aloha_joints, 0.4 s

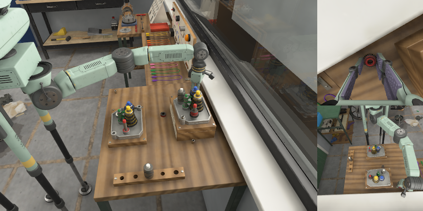R joints -30 95 92 39 85 93 24, 914 128 21, 0 0 -100, -55 -84 0, 33. Torso joints 619. Base. Camera 602 -745 708, 9 76 -65, 99 -15 -3
[-0.526, 1.661, 1.613, 0.686, 1.485, 1.615, 0.417, 0.28, 0.619, 0.000, 0.000, 0.000]

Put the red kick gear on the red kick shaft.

[-0.525, 1.684, 1.606, 0.684, 1.476, 1.637, 0.417, 0.19, 0.619, 0.000, 0.000, 0.000]
